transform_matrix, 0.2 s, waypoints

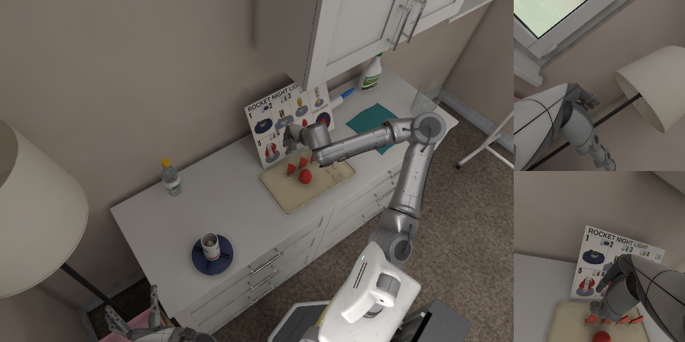R 584 -338 228, 14 16 -98, 78 -63 1, 9, tips 16 33 134, 17 69 135, 7 47 80, -11 43 71. L 545 405 320, 94 -35 5, -35 -94 -3, 104, tips 9 10 133, 25 -112 135, 7 -113 135, -11 -113 131. Base. Camera 139 393 1333, 35 -43 -83, -76 -65 2
right matrix: 0.612 0.779 0.137 0.584 0.763 -0.627 0.158 -0.338 0.209 0.008 -0.978 0.228; gripper: 0.009; thumb: 0.016 0.033 0.134; index: 0.017 0.069 0.135; middle: 0.007 0.047 0.080; ring: -0.011 0.043 0.071
left matrix: -0.058 -0.346 0.936 0.545 -0.013 -0.938 -0.347 0.405 0.998 -0.032 0.050 0.320; gripper: 0.104; thumb: 0.009 0.010 0.133; index: 0.025 -0.112 0.135; middle: 0.007 -0.113 0.135; ring: -0.011 -0.113 0.131
base: 0.000 0.000 0.000

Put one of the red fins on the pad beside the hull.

right matrix: 0.539 0.830 0.140 0.561 0.813 -0.557 0.172 -0.450 0.221 0.021 -0.975 0.198; gripper: 0.013; thumb: 0.016 0.031 0.134; index: 0.017 0.071 0.135; middle: 0.007 0.047 0.081; ring: -0.011 0.043 0.072
left matrix: -0.059 -0.345 0.937 0.546 -0.013 -0.938 -0.346 0.406 0.998 -0.033 0.051 0.320
base: 0.000 0.001 0.000
